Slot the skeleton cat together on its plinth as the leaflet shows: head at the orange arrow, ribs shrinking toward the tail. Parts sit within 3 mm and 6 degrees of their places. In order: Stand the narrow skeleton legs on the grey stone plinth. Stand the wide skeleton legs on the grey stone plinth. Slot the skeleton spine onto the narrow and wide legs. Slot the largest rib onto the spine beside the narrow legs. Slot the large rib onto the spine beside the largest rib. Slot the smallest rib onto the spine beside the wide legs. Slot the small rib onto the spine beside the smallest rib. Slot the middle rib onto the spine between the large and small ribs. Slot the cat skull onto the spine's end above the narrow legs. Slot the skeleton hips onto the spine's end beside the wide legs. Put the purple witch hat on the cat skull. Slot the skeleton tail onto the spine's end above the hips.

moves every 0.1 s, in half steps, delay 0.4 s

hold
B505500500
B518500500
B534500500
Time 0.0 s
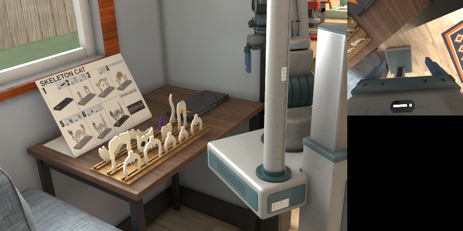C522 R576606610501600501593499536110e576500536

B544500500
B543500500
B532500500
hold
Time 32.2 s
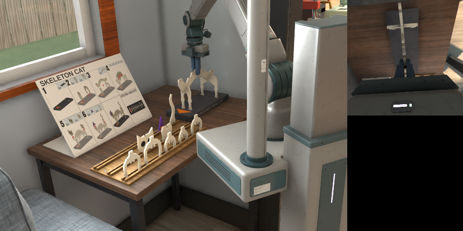C522 R518624668501600501579500438006e543523596

hold
R500500500500500500512
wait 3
R500494500
R500476498
R496456491
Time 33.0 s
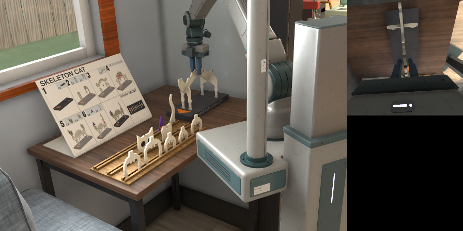C522 R518624668501600500579499438018e543523596

R489442465
R480444439500500500510
R471464414
R464488401
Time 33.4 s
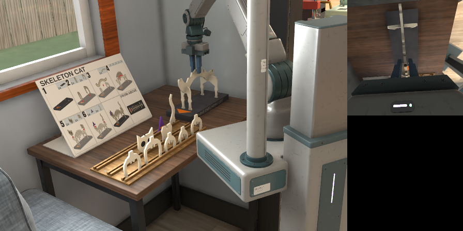C522 R518622668501600500579499438018e543522595

R463504395
R463512393
R463514393
R463516395
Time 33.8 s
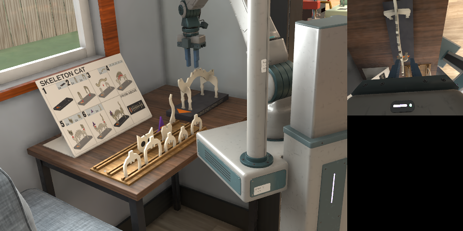C522 R513612654501600501579500438028e545514584

R465516395
R465516395
R463514395
R463514397
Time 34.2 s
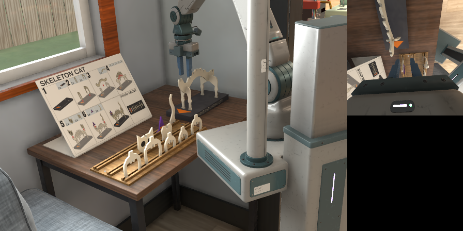C522 R504614632501600501579500438028e545508572

R463514395
R465516395
R463516395498500500500
R463516397
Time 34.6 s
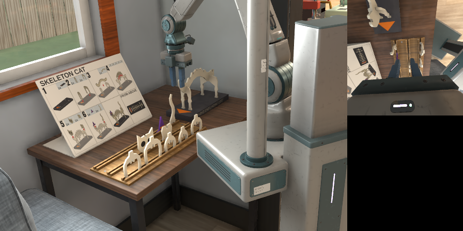C522 R496618610500600501579500438028e545505562

R463516397
R465516395
R465522397
R467530403
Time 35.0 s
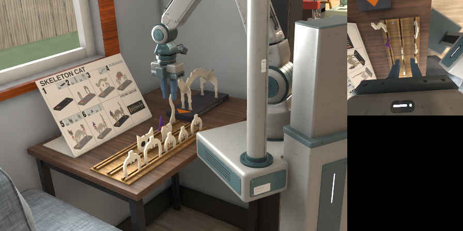C522 R488621588500600500578500438028e544504555

R471544414
R476554431
R485558456
R493554475
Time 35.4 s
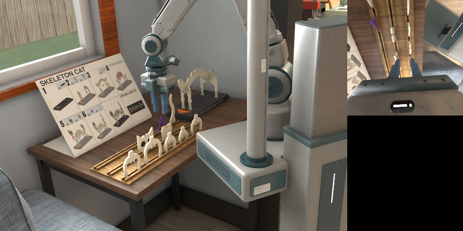C522 R480626566500600500579500438028e540504550

R498542490
R500530498
R500520500
R500512500
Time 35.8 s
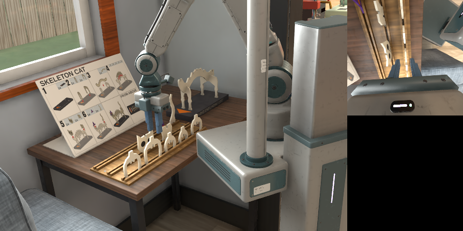C522 R475635554500600500579500438028e529508548

R500506500
hold
hold
R500500500500500500490
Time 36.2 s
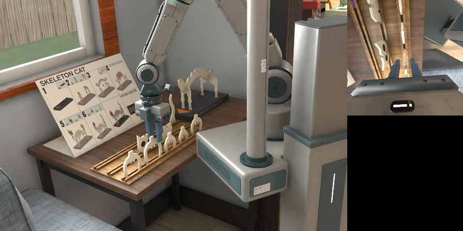C522 R475643552500600500579500438028e524511549

hold
R500500498500500500482
hold
hold
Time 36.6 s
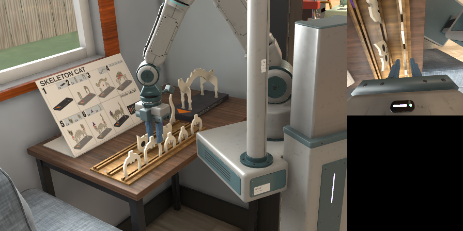C522 R475644552500600500579500438025e523512549

hold
R500496500
R500476500
R500452502
R502428510500492500500
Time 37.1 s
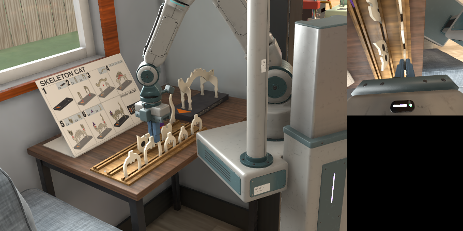C522 R475644552500600500579500438005e523512548

R505416524500482498500
R514418548500474498500
R520430571500468500500
R524448589498464500500
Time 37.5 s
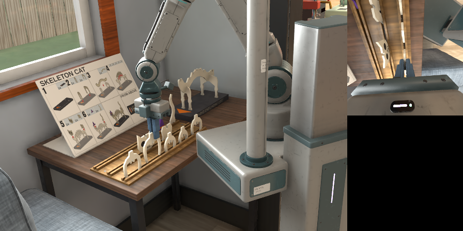C522 R475639552500600500579500438005e527509548

R525462595500462500500
R525470597500460500500
R525472597500460500500
R527474597500462500500
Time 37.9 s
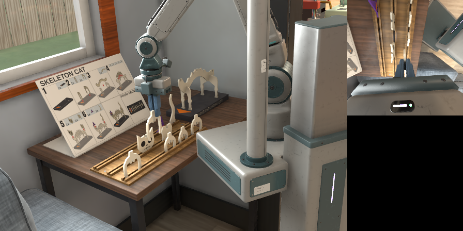C522 R478622562500600500588500453005e540504548

R526476599500462500500
R528476599502462500500
R528476599502462500500
R527476597500460500500
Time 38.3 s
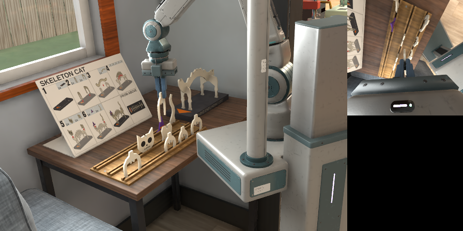C522 R484615582500600499598500480005e546503552

R525476597500460500500
R525476597500462500500
R527476597500462500500
R528474599502462500500
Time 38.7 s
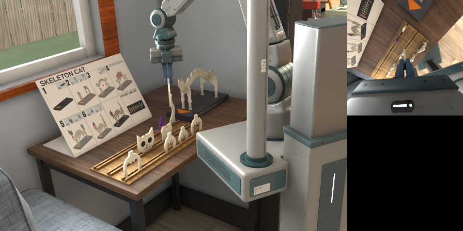C522 R489610600501600500600499503005e548503558

R526476599502462502500
R525476597500462502500
R527480597500462500500
R528492599502462500500
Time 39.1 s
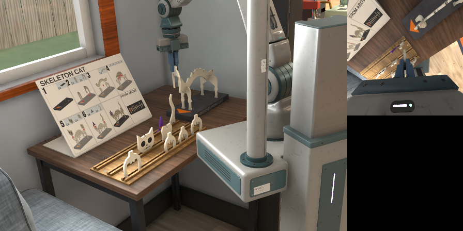C522 R496604623501600500594499535005e548506566

R525510595502462500500
R521538573500466500500
R514562548500474500500
R507568523502486502500
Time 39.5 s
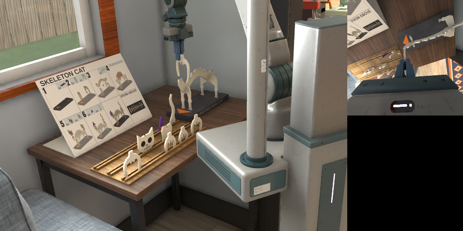C522 R502599643501600500580499559005e548509576

R502560508
R502546500
R500534498500500500500
R500522500
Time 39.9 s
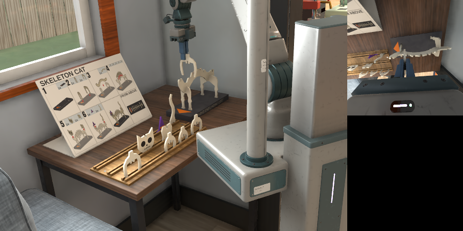C522 R506606659501600500564499577005e547516588

R500512500
hold
hold
R500500500
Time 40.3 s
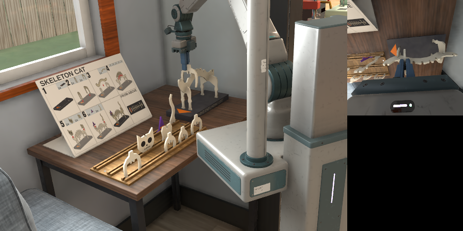C522 R507617660501600501562499578005e546519592

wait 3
R500502502
R500504502
R500508502
R500512500
R500512500
